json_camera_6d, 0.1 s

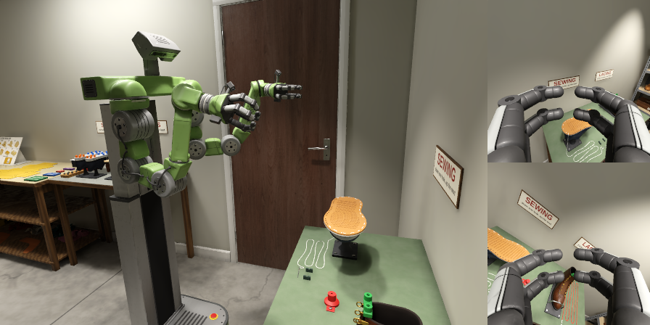R 41 -130 856, 90 28 -32, -19 -41 -89, 14, tips 18 -15 130, 18 15 130, -18 15 130, -18 -15 130. L 229 -296 1268, 63 24 -74, -78 19 -60, 14, tips 18 15 131, 18 -15 131, -18 -15 131, -18 15 131. Base. Camera 1444, -5 -97 -24
{"right": {"position": [0.041, -0.130, 0.856], "rotation": [0.385, -0.868, 0.314, -0.188, -0.407, -0.894], "gripper": 0.014, "thumb": [0.018, -0.015, 0.130], "index": [0.018, 0.015, 0.130], "middle": [-0.018, 0.015, 0.130], "ring": [-0.018, -0.015, 0.130]}, "left": {"position": [0.229, -0.296, 1.268], "rotation": [0.006, -0.952, -0.306, -0.776, 0.188, -0.602], "gripper": 0.014, "thumb": [0.018, 0.015, 0.131], "index": [0.018, -0.015, 0.131], "middle": [-0.018, -0.015, 0.131], "ring": [-0.018, 0.015, 0.131]}, "base": [0.000, 0.000, 0.000]}

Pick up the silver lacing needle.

{"right": {"position": [0.041, -0.129, 0.857], "rotation": [0.384, -0.868, 0.314, -0.188, -0.407, -0.894], "gripper": 0.014, "thumb": [0.018, -0.016, 0.130], "index": [0.018, 0.014, 0.131], "middle": [-0.018, 0.014, 0.131], "ring": [-0.018, -0.014, 0.131]}, "left": {"position": [0.229, -0.294, 1.268], "rotation": [0.007, -0.952, -0.306, -0.776, 0.188, -0.602], "gripper": 0.014, "thumb": [0.018, 0.015, 0.131], "index": [0.018, -0.015, 0.131], "middle": [-0.018, -0.015, 0.131], "ring": [-0.018, 0.015, 0.131]}, "base": [0.000, 0.000, 0.000]}
